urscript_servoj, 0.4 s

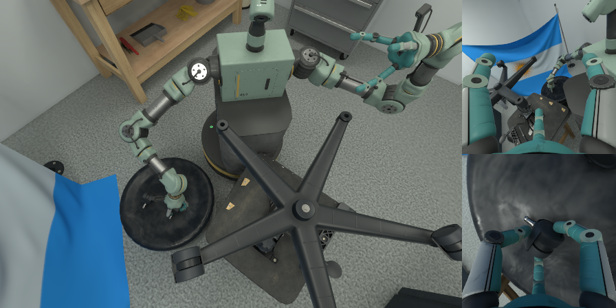R joints 44 60 -72 99 -163 84 52, 469 -429 381, 25 -25 -93, -84 43 -34, 47, tips 0 -23 146, 31 17 146, -31 18 146. L joints 74 56 3 110 -68 95 -115, 291 239 1076, 8 -99 -7, -99 -9 7, 142, tips 0 82 147, 71 -41 147, -71 -41 147. Torso joints 23. Camera 708 -187 1468, -42 7 -90, 13 99 2
servoj([0.7712, 1.0391, -1.2643, 1.7311, -2.8402, 1.4743, 0.9007]) # right
rq_move(170) # right
set_thumb([0.000, -0.023, 0.146]) # right
set_index([0.031, 0.017, 0.146]) # right
set_middle([-0.031, 0.018, 0.146]) # right
servoj([1.2885, 0.9804, 0.0597, 1.9263, -1.1944, 1.6496, -2.0129]) # left
rq_move(0) # left
set_thumb([0.000, 0.082, 0.147]) # left
set_index([0.071, -0.041, 0.147]) # left
set_middle([-0.071, -0.041, 0.147]) # left
set_torso([0.023])

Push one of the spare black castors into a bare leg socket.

rq_move(210) # right
set_thumb([0.000, -0.009, 0.138]) # right
set_index([0.005, 0.003, 0.135]) # right
set_middle([-0.005, 0.004, 0.135]) # right
